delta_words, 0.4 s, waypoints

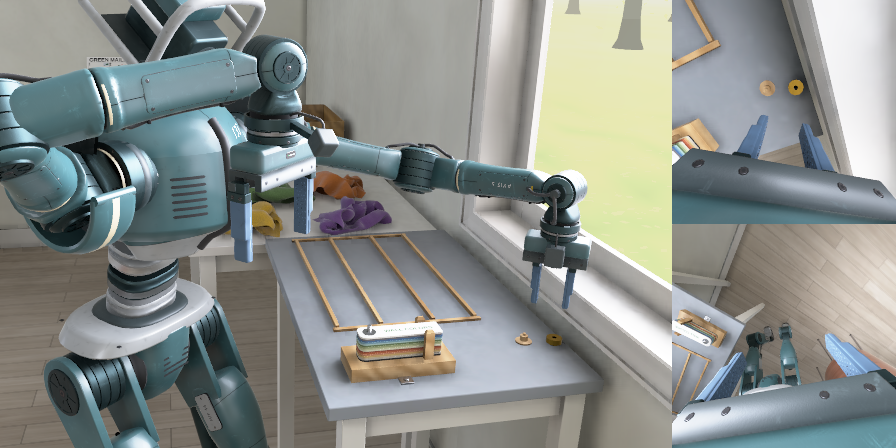R -68 309 836, 0 100 0, -53 0 -85, 110. L 409 557 1215, 0 100 0, 92 0 -38, 44. Base. Camera 668, 1 33 94, 100 -3 0

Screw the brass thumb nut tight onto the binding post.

R near 1 tipaway 0 L near 1 B498507500
